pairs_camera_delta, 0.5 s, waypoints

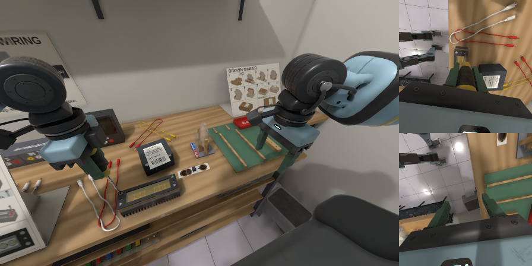R 195 64 367, 0 78 63, -36 -58 73, 75. L -248 88 332, 1 78 63, -25 -61 75, 29. Base. Head -21 39. Camera 473, 0 -78 -63

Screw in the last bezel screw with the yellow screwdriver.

R: position x=+0 y=+0 z=+1 rotation rx=-0.2 ry=+0.0 rz=-0.1 | L: position x=+0 y=+0 z=+3 rotation rx=+0.8 ry=+50.7 rz=+41.3 grip=-29 | base forward=+0 left=+0 turn_left=+0.0
